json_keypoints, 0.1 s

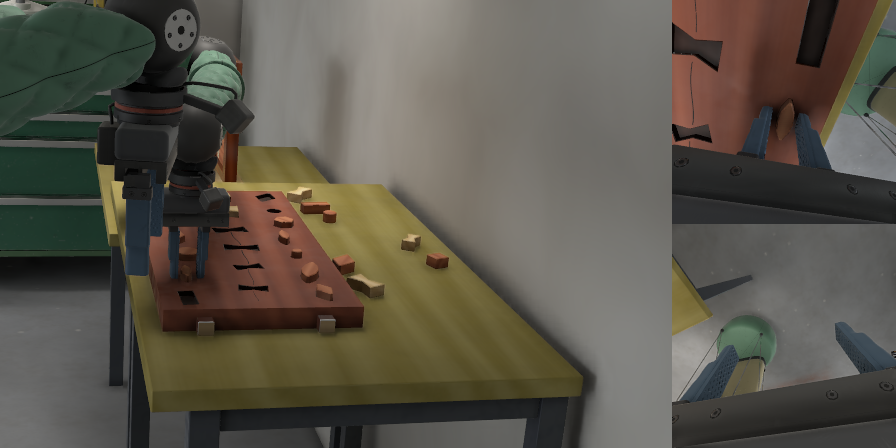R 495 -465 232, 0 0 -100, 0 -100 0, 110. L 500 92 12, 0 0 -100, -98 -19 0, 28. Base. Camera 605 -1498 568, 7 96 -28, 100 -5 8
{"right": {"points": [495.4, -465.4, 352.3, 495.3, -400.3, 232.4, 495.3, -530.3, 232.3]}, "left": {"points": [500.1, 92.3, 132.4, 476.1, 87.8, 12.5, 523.0, 97.0, 12.3]}, "base": [0.0, 0.0, 0.000]}

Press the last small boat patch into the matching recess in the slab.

{"right": {"points": [493.1, -465.3, 353.3, 493.4, -400.2, 233.3, 493.3, -530.2, 233.2]}, "left": {"points": [498.5, 91.8, 133.8, 474.8, 87.5, 13.8, 521.7, 96.7, 13.7]}, "base": [-0.1, 0.1, 0.000]}
